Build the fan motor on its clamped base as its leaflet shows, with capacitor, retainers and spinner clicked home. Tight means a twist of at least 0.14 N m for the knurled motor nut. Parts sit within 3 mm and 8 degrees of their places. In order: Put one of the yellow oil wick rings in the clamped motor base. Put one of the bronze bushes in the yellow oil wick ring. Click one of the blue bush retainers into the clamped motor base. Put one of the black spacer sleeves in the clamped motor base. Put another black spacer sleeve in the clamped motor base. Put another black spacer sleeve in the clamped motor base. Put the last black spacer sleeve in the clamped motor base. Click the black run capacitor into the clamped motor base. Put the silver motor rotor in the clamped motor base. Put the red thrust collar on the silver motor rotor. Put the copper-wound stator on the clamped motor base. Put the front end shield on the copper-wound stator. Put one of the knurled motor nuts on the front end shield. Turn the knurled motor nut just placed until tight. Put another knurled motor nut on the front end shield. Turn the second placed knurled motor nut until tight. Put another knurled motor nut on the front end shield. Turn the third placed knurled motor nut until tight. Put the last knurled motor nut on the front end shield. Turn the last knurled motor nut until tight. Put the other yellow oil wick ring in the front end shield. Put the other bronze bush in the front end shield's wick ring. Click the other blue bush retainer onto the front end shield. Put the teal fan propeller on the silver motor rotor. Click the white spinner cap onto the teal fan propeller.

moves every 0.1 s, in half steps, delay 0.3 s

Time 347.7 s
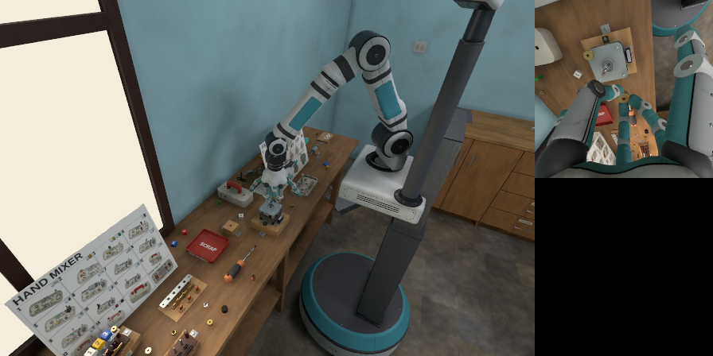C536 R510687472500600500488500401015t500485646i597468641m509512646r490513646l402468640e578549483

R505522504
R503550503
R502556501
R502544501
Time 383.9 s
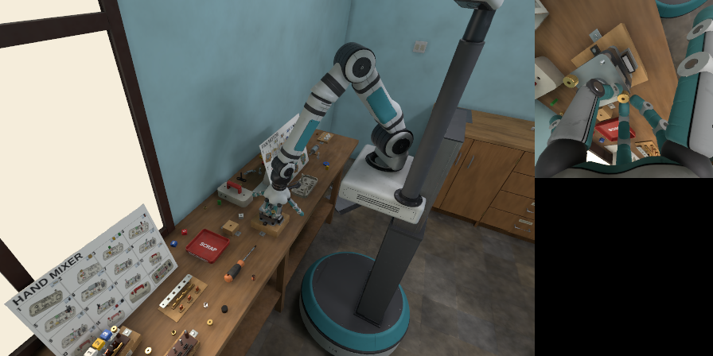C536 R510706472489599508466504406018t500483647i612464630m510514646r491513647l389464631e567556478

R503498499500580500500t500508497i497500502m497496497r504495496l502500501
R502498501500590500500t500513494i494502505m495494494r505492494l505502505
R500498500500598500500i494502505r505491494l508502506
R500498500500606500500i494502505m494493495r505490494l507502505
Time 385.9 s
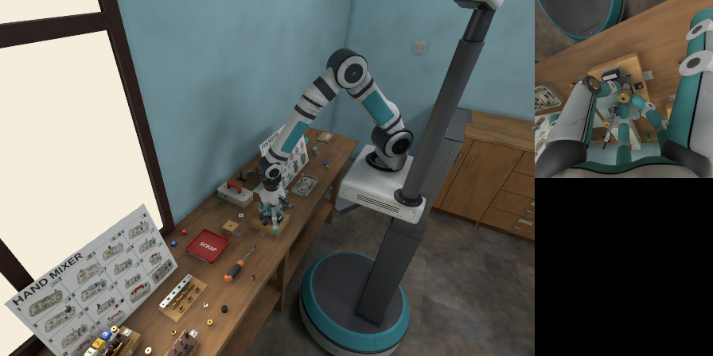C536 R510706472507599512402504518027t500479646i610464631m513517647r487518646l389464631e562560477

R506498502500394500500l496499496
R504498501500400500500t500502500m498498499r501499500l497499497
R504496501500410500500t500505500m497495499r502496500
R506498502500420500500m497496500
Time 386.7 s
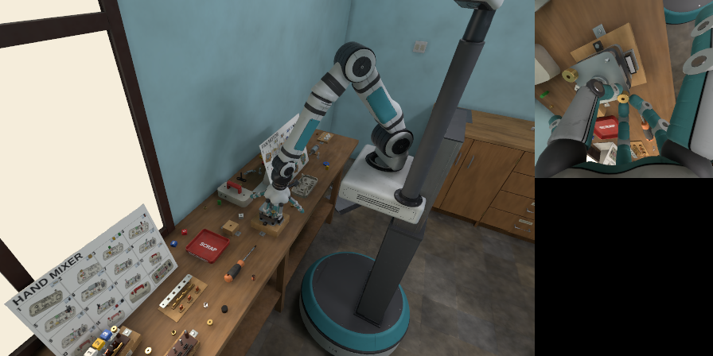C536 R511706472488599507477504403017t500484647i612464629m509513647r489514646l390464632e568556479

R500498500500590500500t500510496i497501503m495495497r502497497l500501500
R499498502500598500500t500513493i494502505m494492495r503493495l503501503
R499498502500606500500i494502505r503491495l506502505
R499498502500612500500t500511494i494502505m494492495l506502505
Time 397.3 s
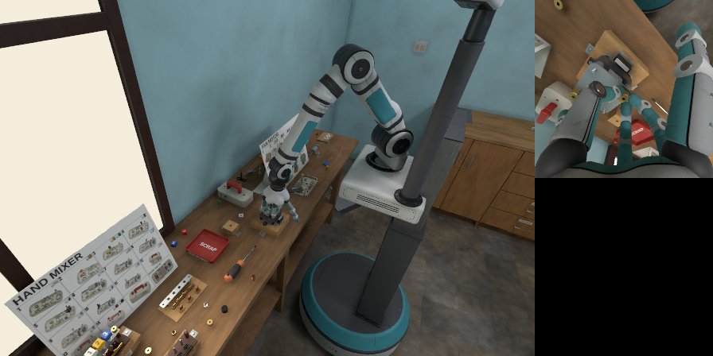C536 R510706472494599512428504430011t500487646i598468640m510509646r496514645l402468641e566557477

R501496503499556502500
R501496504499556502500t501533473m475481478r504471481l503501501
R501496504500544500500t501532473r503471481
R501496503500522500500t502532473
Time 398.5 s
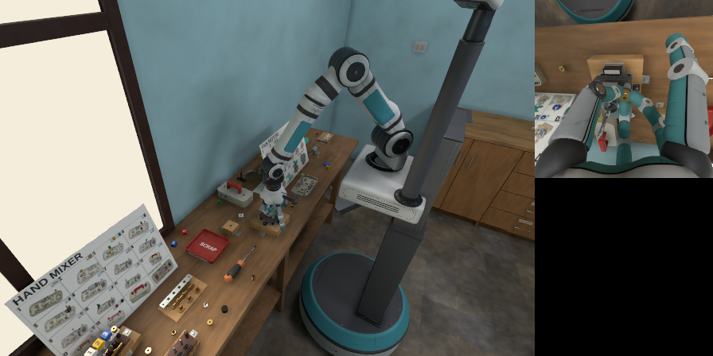C536 R510706473503599513400504495012t500487646i589471645m514506645r494511645l410471645e564559477

Rt500500499m499501499r499501499
Rt500497499m501504499r497503499
Rt500495500i511496493m500507500r494505501l489496494
Rt500495500i513496492m498510501r495504502l487496492
Ri513496492m497507501r497502502l487496492
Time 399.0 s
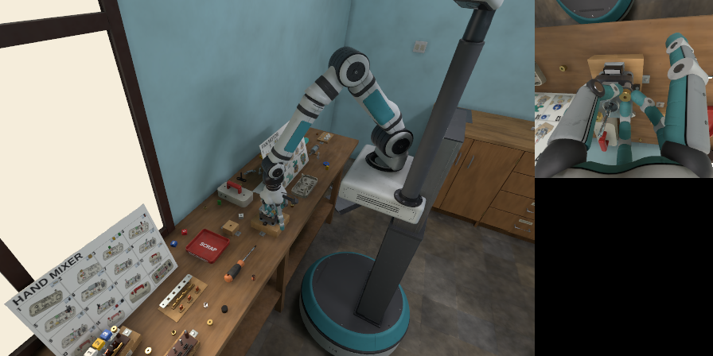C536 R510706473503599513400504495017t500484646i589471645m517508646r493513644l410471645e564559478

R503498499500484500500t500499501i512496492m497503501l488496492
R503498499498446499500i510497493r499500501l491497494
R504498499497418501500i508498493m499500500l493498494
R504498499497410501500l496499496
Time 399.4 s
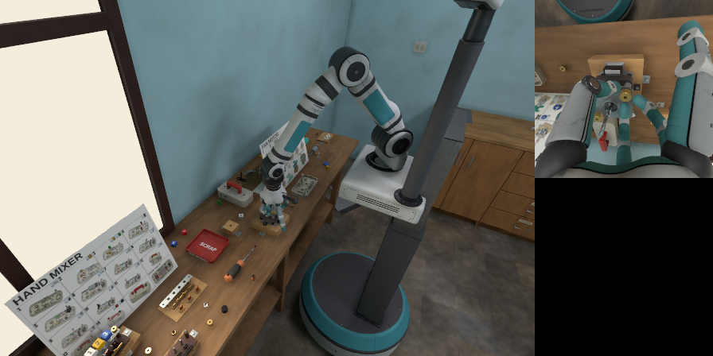C536 R510706473503599513400504493027t500479646i602467638m514517646r488517646l397467637e564559478

R505498498499410502500i503499497l497499497
R504498499503412503500i502499498
R504498499504428501500t500504500i504499496m498498501r502497500
R504498499502464501500t500506500i503499497m497497501r503496500
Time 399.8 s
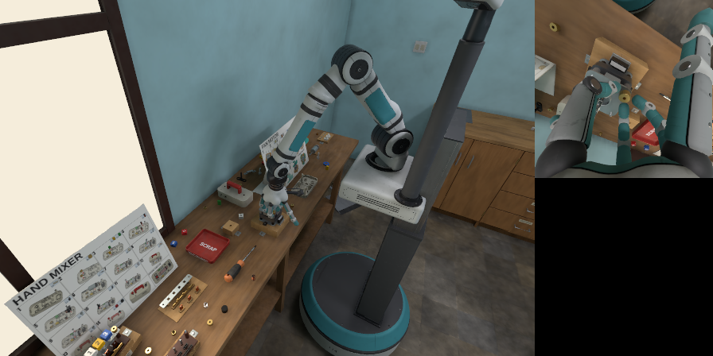C536 R510706472496599511422503437027t500479647i609465633m513517646r487518647l391465632e566557478

Rt500506500m497496500r503496500l498499498
Rt500506500m496495500r503495500
Rt500501500m496495500r503495500
Rt500500499m496495500r502497500
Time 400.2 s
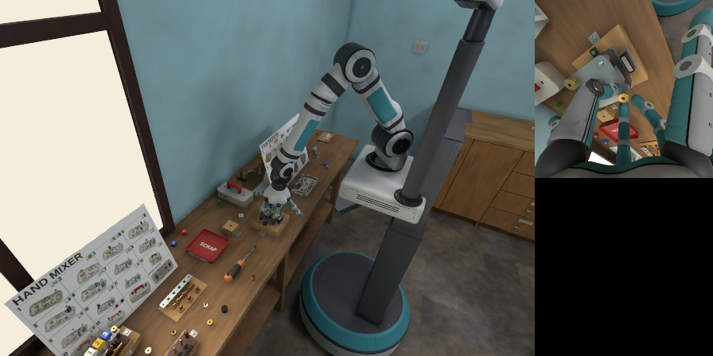C536 R510706472490599510454504411020t500483647i610465632m511515647r489515647l389464631e567556478

R502500501t500508496m496495497r504495497
Rt500523486i500499500m489486488r511485488l502501501
Rt500534475i497501502m483477478r517477479l504502504
Rt500536471i495502505m481474475r519474475l507502506
Ri494502505l506502505
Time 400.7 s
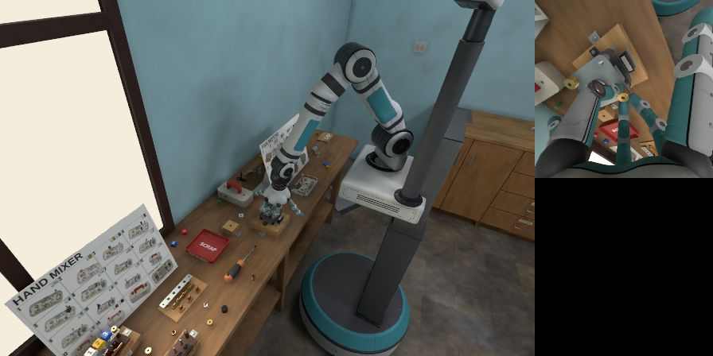C536 R510706472490599510454504411014t500484647i610464632m509511648r491512648l388464630e567556478

Ri494502505m481475476l506502504
R502496501500510500500i494502505l505501503
R500496500500532500500l503501502
R500498500500548500500t500534472l506502504
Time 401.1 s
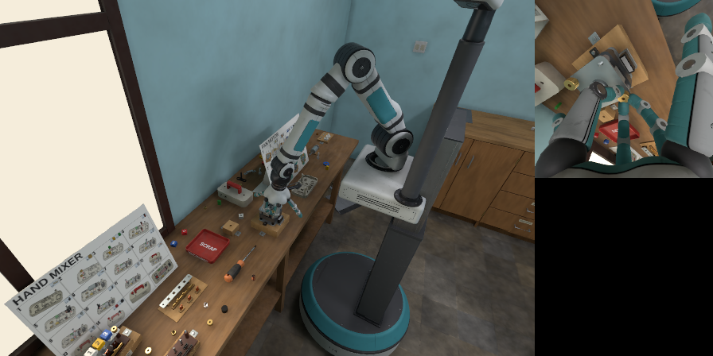C536 R510706472490599510454504411011t500487646i606466636m508510646r491511647l395466636e567556478

R500496500500554500500
R500496500500554500500m476478476r515473477
R502496501500554500500
R502496501500554500500m472481475r510472479
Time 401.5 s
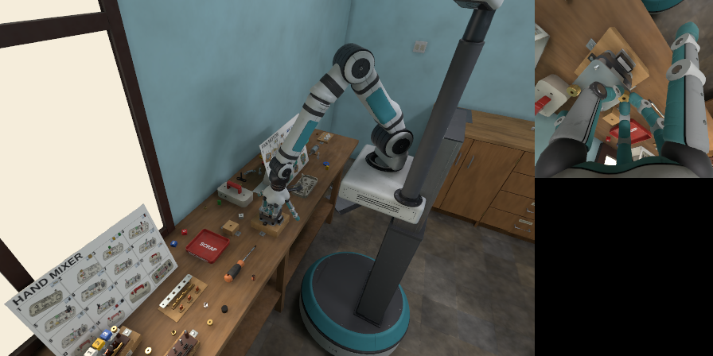C536 R510706472493599511436504423011t500487647i599468641m511509646r494512646l401468640e566557477

R502496501500556500500
R501496503499556502500t501534471m470482475r508470478
R498496506501554503500t501533472m473487480r509468476
R497496508500544500500t502533472m473489481r508467475
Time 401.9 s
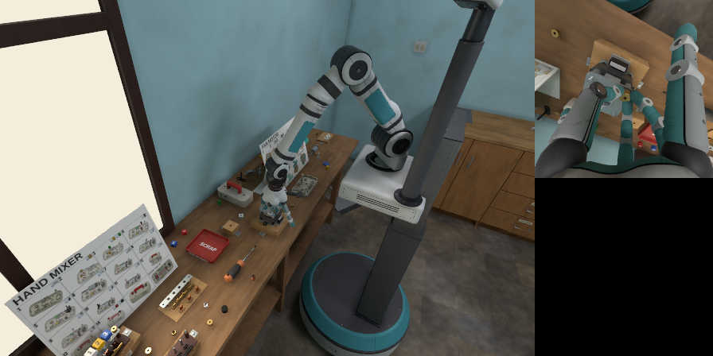C536 R510706473498599513411505455012t500487646i599468641m514506646r498513645l405469643e565558477

R498496506500522500500t502532473m472490481r506465475
Rt502532473m471491482
Rt503532473m471492482r504464475
Rt503532473m470493482r503463475
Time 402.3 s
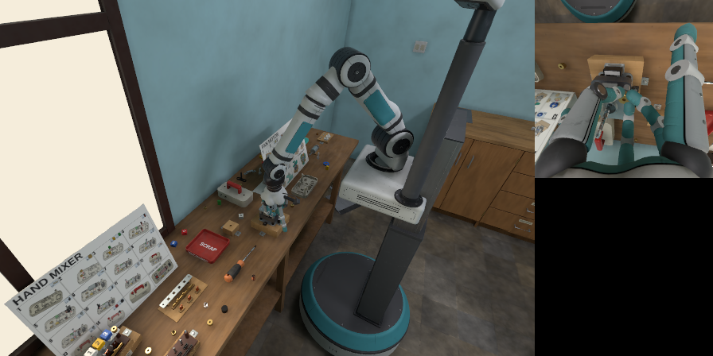C536 R511706472503599513400504493010t500489645i599468641m513501643r501515645l405469643e564559477

Rt502520487m483493491r505477487
Rt500502499i501500500m498499499r500498499
Rt500499500m500501500r500501500
Rr499500500
Rt500500499m498502500r498500500
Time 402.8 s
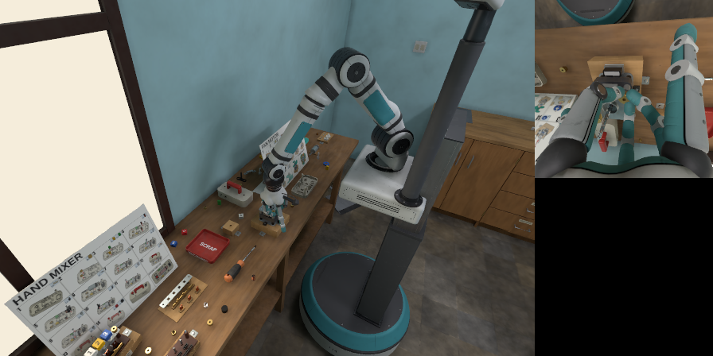C536 R510706472504599513400504495012t500488646i599468641m514501643r501516645l405469643e564559477

Rt500500499i499500501r498500500
Rt500497499m499505500r496503500
Rt500494499i506498495m499512501r492505501l491497494
Rt500493500m500514502r488502501l490497493
Rt500496501i511496491m496517503r491499502l490497493
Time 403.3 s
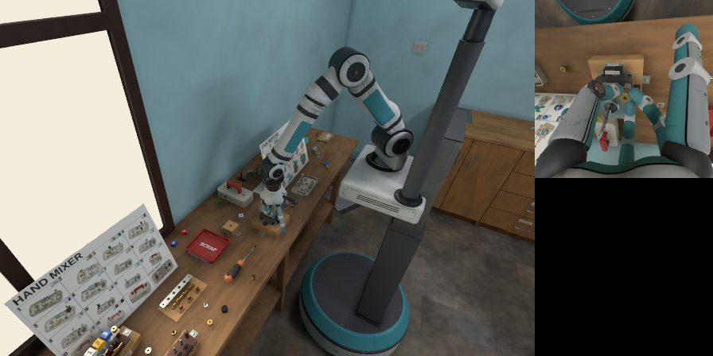C536 R510706473504599513400504496017t500485646i599468641m517501644r500517645l405469643e564559477

R504498501498482499500i511496491m497509502r494498501l492497493
R504498499497446501500m497503501r498498501l492497493
R504498499497420501500i506498494m499498500r499499500l496499497
R504498499497410501500l493498494
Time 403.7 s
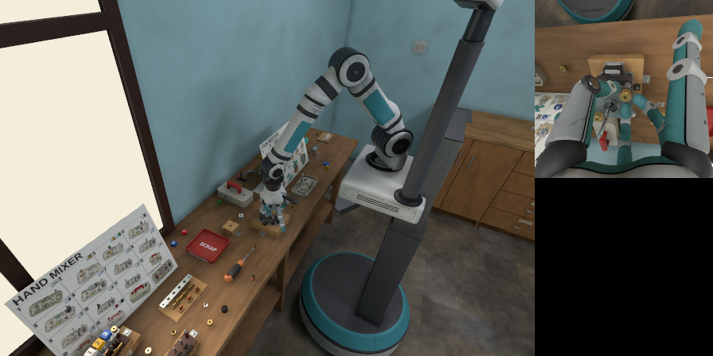C536 R510706473503599513400504494028t500478646i604466637m515518646r489519646l395466636e564559477

R504498499500410500500i503499497l496499496
R504498499504410501500i502499498
R503498497503428503500t500503500i504499497m498498500r501497500
R504498499501464503500t500505500m497497500r502496500
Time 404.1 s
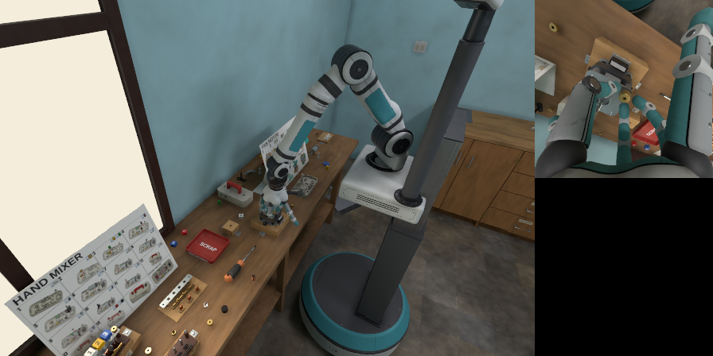C536 R510706472495599511422503438027t500478647i609464633m513518646r488518646l388464630e566557478

R502498501t500505500m497497500r503496500
Rt500505500m497496500r503496500
Rt500505500m498496500r503496500
Rt500500499m497496500r503496500
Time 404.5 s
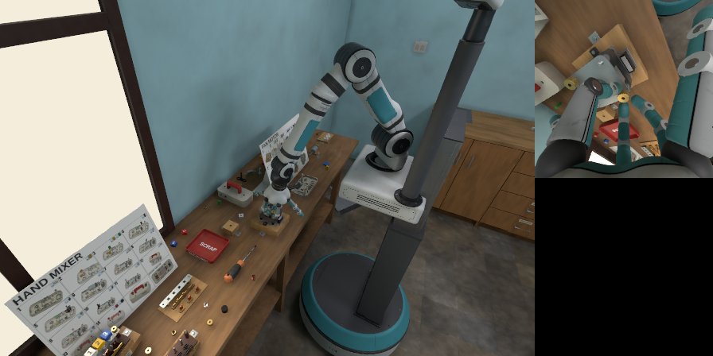C536 R510706472490599510454504411021t500482647i612464630m511516646r489515647l391465632e567556478

Rt500499500m497496500r500500499
Rt500514492i498501502m494491494r507490493l498499498
Rt500527483i494502505m487482485r514481485l501500500
Rt500530478m485479481r516478482l504501503
Rt500526482i494502505m487482485r515481485l506502504
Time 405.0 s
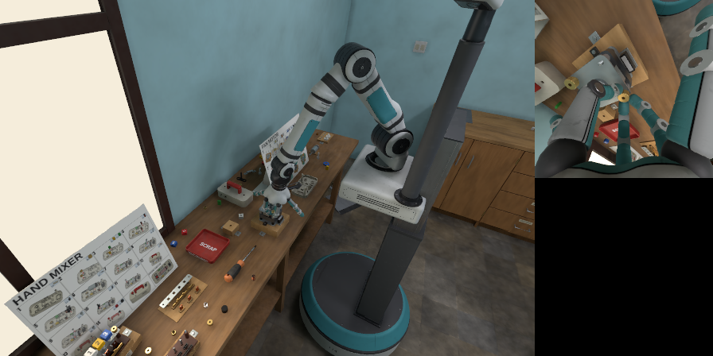C536 R510706472490599510454504411016t500483647i613463629m509512647r491513647l391465632e567556478

Rt500526482i494502505m487482484r515481484l504501503
R502496501500510500500t500526481i494502505m486481484l502501501
R500496500500532500500t500527480i494502504m486481483r516480483
R500496500500548500500i494502504m485480483r516479482l499500499
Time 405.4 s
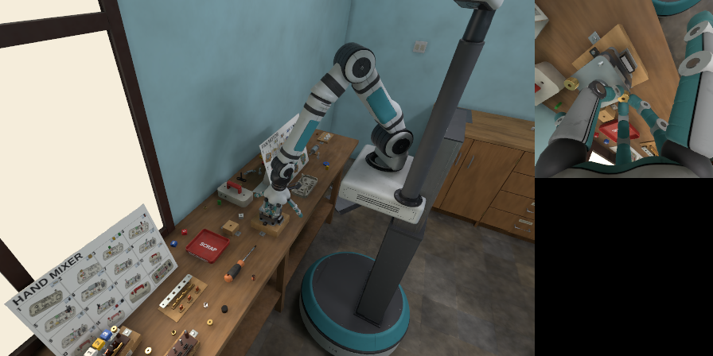C536 R510706472490599510454504411011t500486646i607465634m508511646r491511646l398467638e567556478

R500496500500554500500t500528479i493502504m483481482
R502496501500554500500t500530477i493502504m480480480r514477481
R502496501500554500500t500531475i494502503m477480478r512475480
R502496501500554500500t500533473i495502503m474480476r511472479
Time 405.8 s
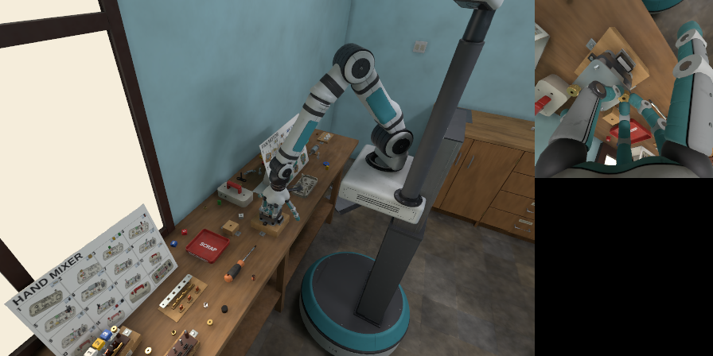C536 R510706472492599512436504423012t500487646i600468640m511510646r494512646l404469643e567557477

R502496501500554500500i496501502m472481476
R502496501500556500500t501533473r509472480
R502496501500556500500t501533473i498501501m471482476
R504496501500544500500t501533473r508472480
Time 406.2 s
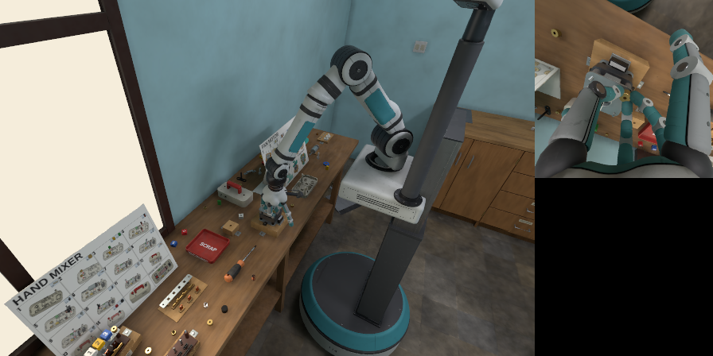C536 R510706473498599514411504455012t500487646i592470644m514507646r498513645l405469643e565558477

R502496501500522500500t502533473m470483475r507471479
R502496501t502533473m469483475
Rt502533473r506470479
R502496501499502502500t503533473m468484476
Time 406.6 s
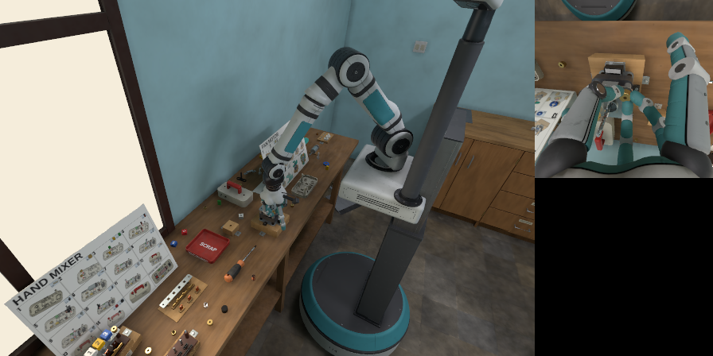C536 R510706473503599513400504492012t500487646i590471645m515507646r498513645l405469643e564559477

Rt503533473
Rt503533473m468485476r505469479
Rt502520487m483487487r504481489l497499498
Rt500502499m501499499r503498498l499500500
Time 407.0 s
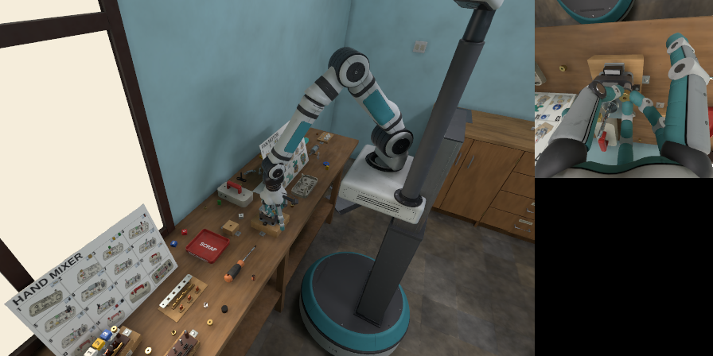C536 R510706473503599513400504495012t500487646i589471645m514507645r498513645l405469643e563559477

Rt500499500m504500501r503500499
Rt500499500m503501501r502500499
Rt500500499m501501500r500500499
Rt500500499m500502499l501500500
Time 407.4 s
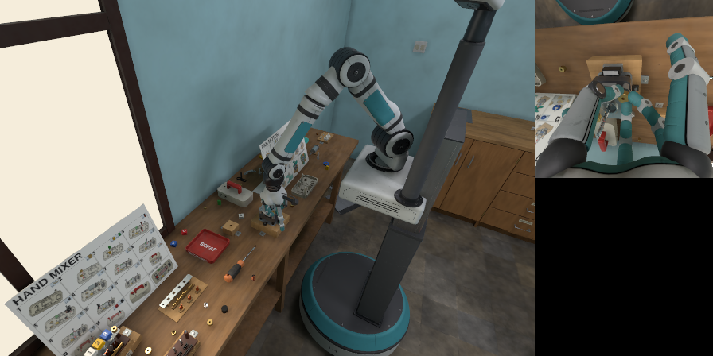C536 R510706472503599513400504495014t500485647i589471645m513507645r496514646l405469643e564559477

Rt500497499i504499498m500506500r495503500l497499498
Rt500494499i513496492m501509500r491505500l490496493
Rt500494500i516495490m500509501r492503501l488496492
Rt500497501i513495492m497506501l488496491
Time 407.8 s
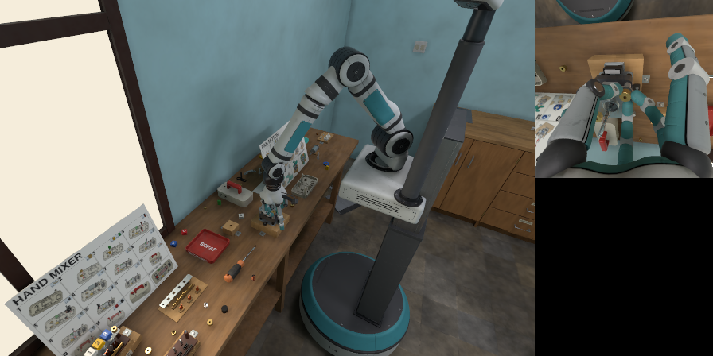C536 R510706473503599513400504495018t500483646i589471645m517508645r497515645l405470643e564559477

R504494501i510496492r497500501l492497493
R503488499i508497493l494498494
R503484497l496499496
R503484497m499500500
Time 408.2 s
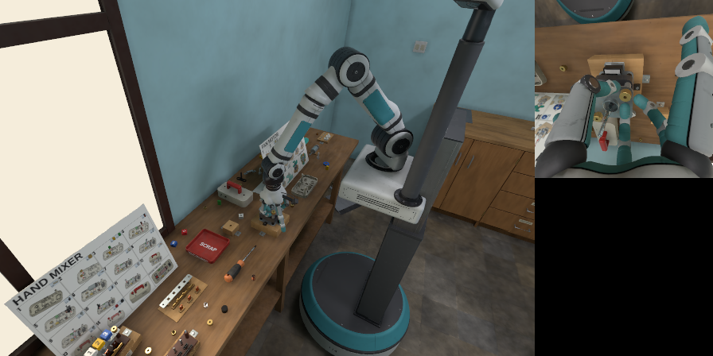C536 R510706473503599513400504495029t500477646i606466635m515518646r489518646l393465634e564559477

R503488497
hold
R502496501
hold
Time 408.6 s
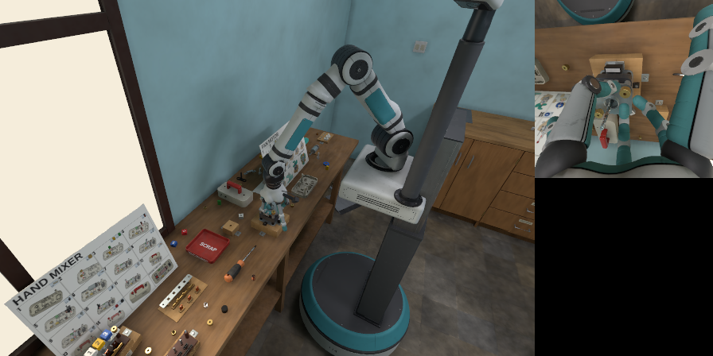C536 R510703472503599513400504495029t500478647i612464630m513518647r488518646l388464630e565558478

hold
R503482499500504500500t500498500m501501500r498501501
R502468494497510501500
R500474481492522504500r499501500
R497492467489534507500
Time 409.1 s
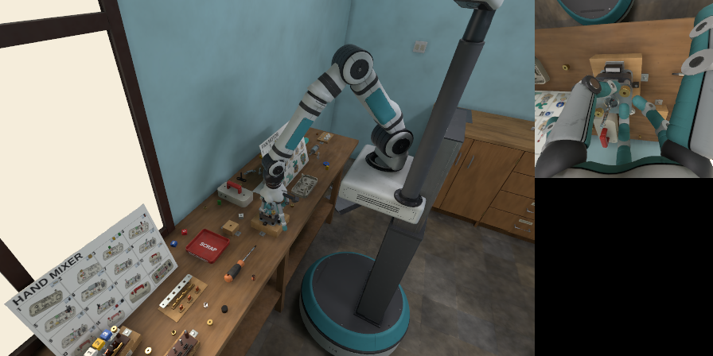C536 R510702472503599513400504496028t500478647i612464630m513518647r487518646l388464629e566557477

R494522451489540507500
R492546442487538506500
R493550447490530505500
R497540461493520502500
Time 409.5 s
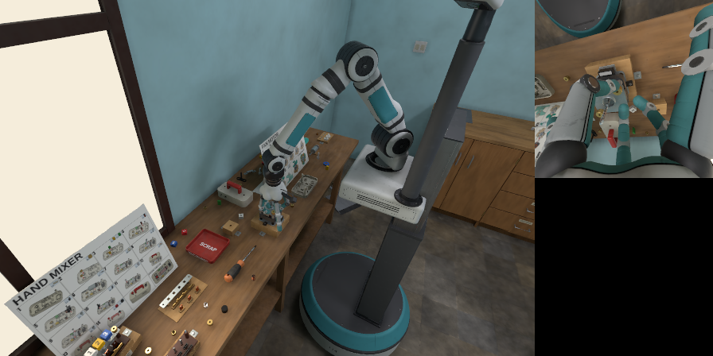C536 R509699466502600507401501516032t500476647i612464630m514519647r486519646l388464629e569555478

R501522479496510501500
hold
hold
hold
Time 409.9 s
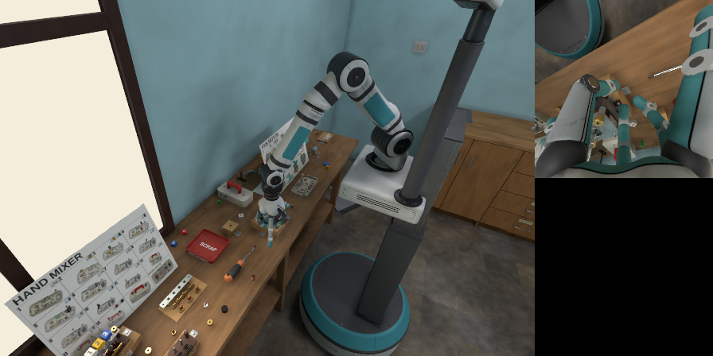C536 R507709455501600501407500536032t500476647i612464630m514519647r486519646l388464629e562561472

R502498501
B500504500
B500510500
B500517500
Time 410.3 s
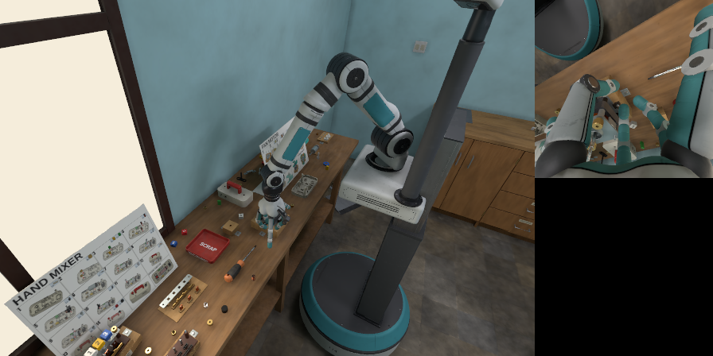C536 R507709455500600500407500536032t500476647i612464630m514519647r486519646l388464629e562562472

B499524500
B499531499
B499537499
B499542500
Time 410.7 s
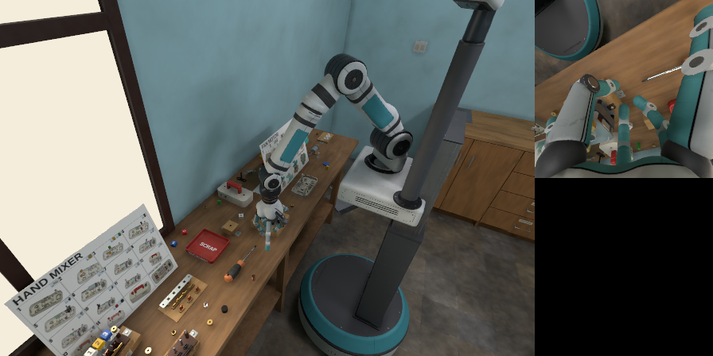C536 R505709451500600500407500536032t500476647i612464630m514519647r486519646l388464629e559562469

B499546500
B500550499
B499553499
B499555499
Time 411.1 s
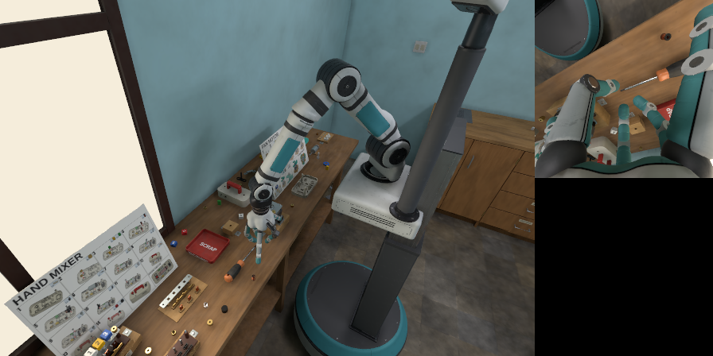C536 R496709436500600500407500536032t500476647i612464630m514519647r486519646l388464629e552562455

B499556499
B499556500
B499556500
B499555499
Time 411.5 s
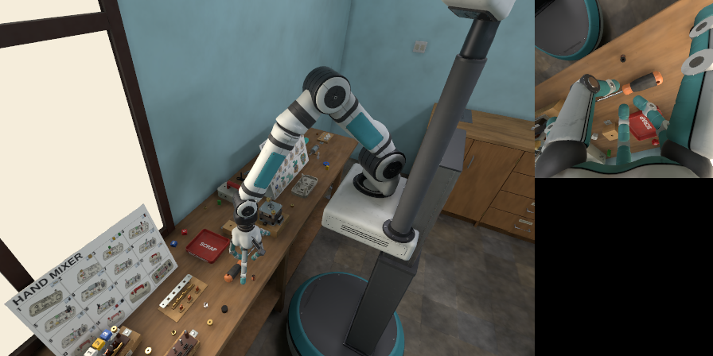C536 R484709415500600500407500536032t500476647i612464630m514519647r486519646l388464629e540562435

B499552499
B499549499
B499545499
B499540500
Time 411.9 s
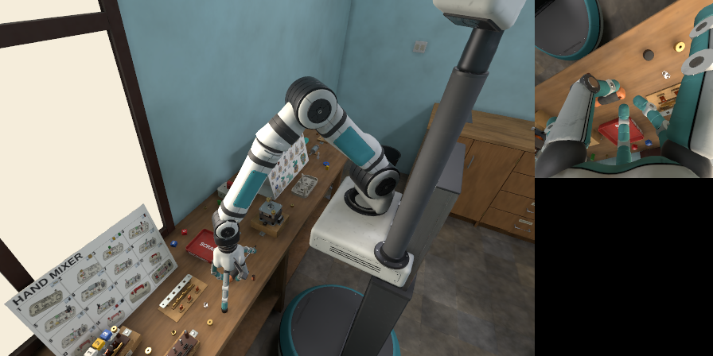C536 R471709394500600500407500536032t500476647i612464630m514519647r486519646l388464629e527562413

B500535500
B500529500
B499522500
B499515499
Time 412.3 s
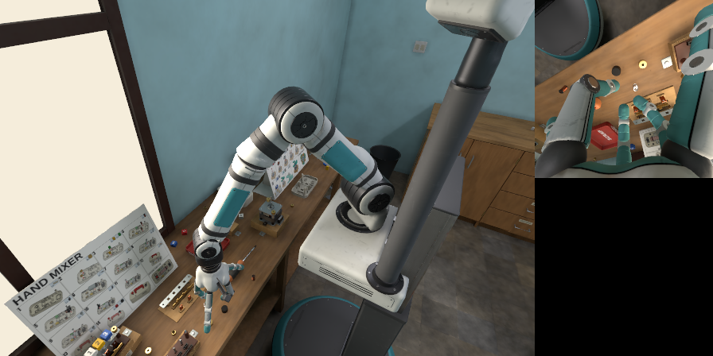C536 R461709378500600500407500537032t500476647i612464630m514519647r486519646l388464629e517562396

B500509499
hold
hold
hold
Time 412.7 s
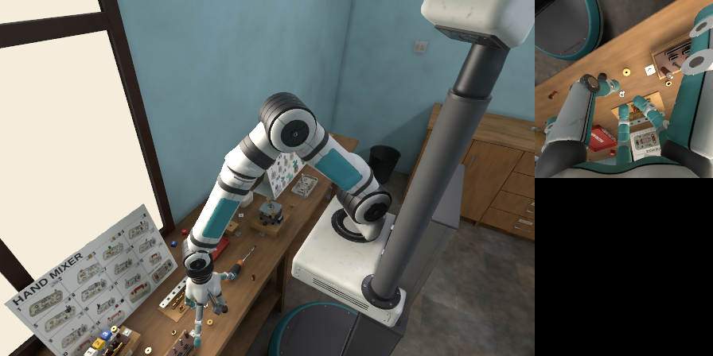C536 R457709370500600500407500537032t500476647i612464630m514519647r486519646l388464629e512562387

hold
hold
R502520494
R503544492
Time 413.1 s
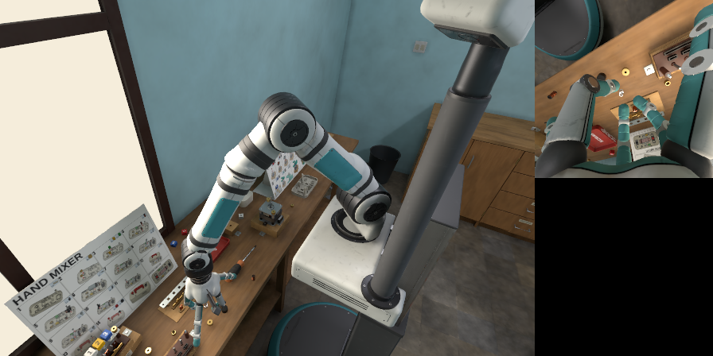C536 R457709370500600500407500537032t500476647i612464630m514519647r486519646l388464629e511562387

R503558492
R502560494499498502500
R501552496
R503542499
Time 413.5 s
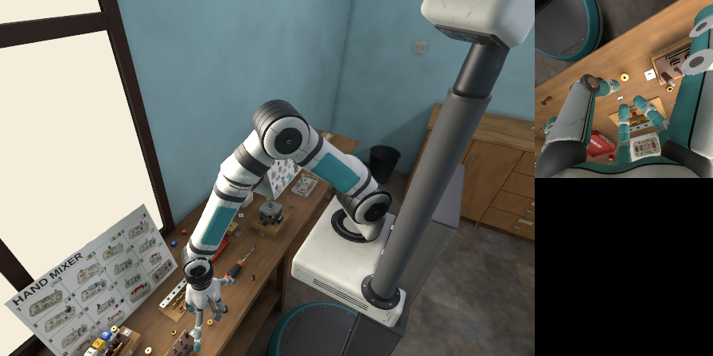C536 R457716369501600500407500537032t500476647i612464630m514519647r486519646l388464629e508565385

R504532501
R503526503
R502520501
R502514501
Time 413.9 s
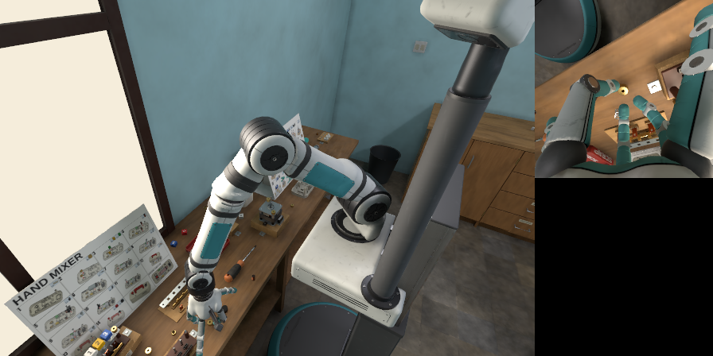C536 R457728368500600500407500536032t500476647i612464630m514519647r486519646l388464629e502573382

R502506501
hold
hold
Rt500504500m498497500r502498500
